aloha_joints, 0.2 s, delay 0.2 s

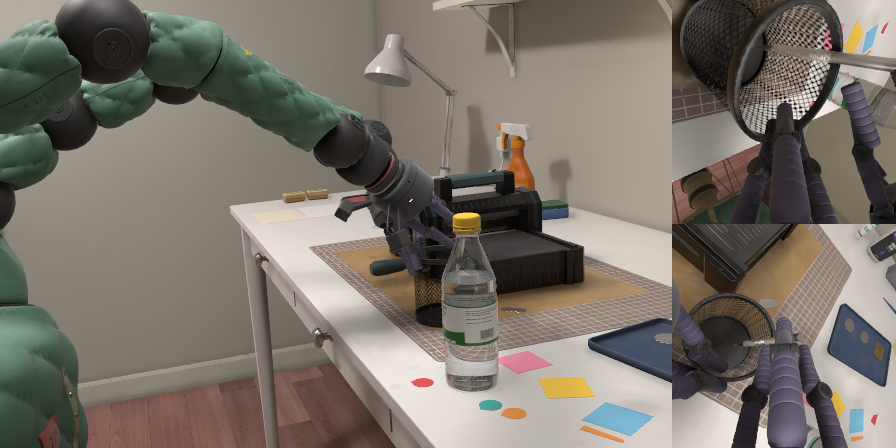R joints -24 51 10 70 -70 16 -13, 770 122 152, 71 26 -65, 69 -9 71, 27. L joints 8 47 11 61 25 56 27, 711 142 99, 19 -63 -76, 71 -44 54, 10. Torso joints 320. Camera 534 -936 405, 5 98 -21, 100 -7 -7
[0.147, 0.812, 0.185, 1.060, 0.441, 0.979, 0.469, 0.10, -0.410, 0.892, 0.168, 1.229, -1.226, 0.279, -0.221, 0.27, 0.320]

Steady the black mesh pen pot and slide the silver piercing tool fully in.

[0.148, 0.810, 0.186, 1.062, 0.442, 0.980, 0.469, 0.36, -0.433, 0.767, 0.178, 1.336, -1.207, 0.298, -0.225, 0.27, 0.320]
